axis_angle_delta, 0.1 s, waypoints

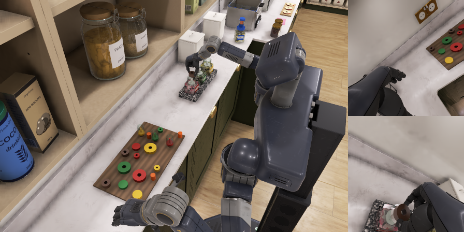R 523 -460 163, 0 0 -100, 95 -31 0, 19, tips 15 23 124, 15 69 125, 7 45 63, -10 42 56, -22 42 51. L 299 456 259, 0 0 -100, -100 0 0, 96, tips 15 12 123, 21 -106 124, 4 -106 125, -13 -107 122, -28 -104 102. Base. Camera 37 760 1047, 32 -66 -68, -90 -44 0

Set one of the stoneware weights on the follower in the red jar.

right position: 0.1 -0.4 -0.1; rotation: -0.91 -0.14 -0.39 0.3; gripper: 0.3; thumb: 0.1 1.2 -0.3; index: 0.2 -1.2 -0.3; ring: 0.0 -0.1 0.1; little: 0.1 -0.1 0.1
left position: 0.0 0.1 0.0
base: 0.1 0.0 0.0
